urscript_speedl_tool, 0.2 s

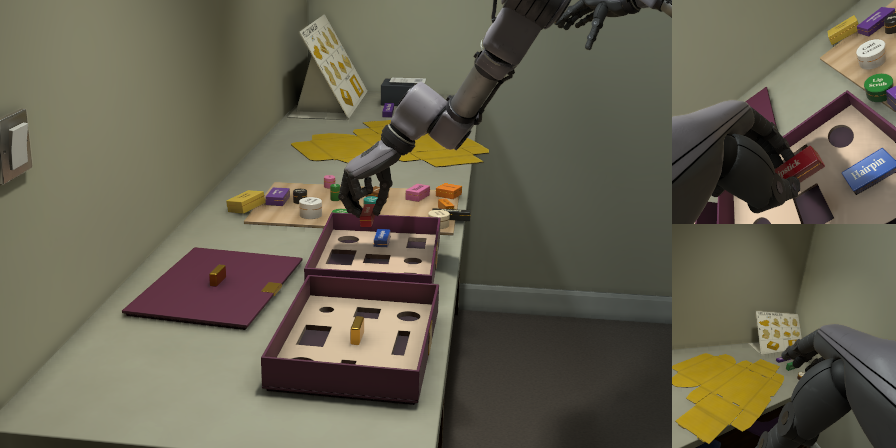R 585 342 2372, -56 82 6, -43 -36 83, 96, tips 15 -12 123, 26 105 124, 5 106 125, -16 106 122, -40 102 103. L 59 571 1702, 4 100 -1, 99 -5 -14, 17, tips 15 -32 124, 22 -63 125, 5 -64 124, -12 -43 56, -28 -40 51. Base. Camera 676, 0 33 94, 100 0 0

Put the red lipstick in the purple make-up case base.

speedl(in_tool([0.000, 0.000, 0.000, 0.00, 0.00, 0.00]), a=5) # right
rq_move(0) # right
set_thumb([0.000, 0.000, 0.000]) # right
set_index([0.000, 0.000, 0.000]) # right
set_middle([0.000, 0.000, 0.000]) # right
set_ring([0.000, 0.000, 0.000]) # right
set_little([0.000, 0.000, 0.000]) # right
speedl(in_tool([0.000, 0.000, 0.000, 0.00, 0.00, 0.00]), a=5) # left
rq_move(249) # left
set_thumb([0.000, 0.000, 0.000]) # left
set_index([0.000, 0.000, 0.000]) # left
set_middle([0.000, 0.000, 0.000]) # left
set_ring([0.000, 0.000, 0.000]) # left
set_little([0.000, 0.000, 0.000]) # left
set_base([-0.245, 0.035, 0.00])
